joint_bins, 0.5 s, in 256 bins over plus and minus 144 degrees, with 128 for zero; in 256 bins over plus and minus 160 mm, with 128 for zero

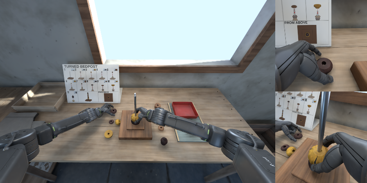R joints 50 33 -77 101 27 -44 88, 520 12 869, -2 57 -82, 100 4 0, 50, tips 12 8 104, 20 71 105, 6 71 105, -8 34 52, -17 33 48. L joints 53 41 -85 69 27 -11 100, 630 182 794, 20 -62 -76, -96 -27 -3, 43, tips 13 -1 104, 13 -77 106, 5 -36 62, -8 -34 55, -18 -32 50. Torso joints 756. Base. Head 0 42. Camera 137 1 1433, 74 0 -67, 0 -100 0

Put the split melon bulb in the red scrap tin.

131 129 129 133 131 123 128 111 128 128 128 128 128 128 128 128 128 128 128 125 127 129 126 128 128 128 128 128 128 128 137 128 128 128 128 128 128 128 128 128 128 128 128 128 128 128 128 128 128 128 128 128
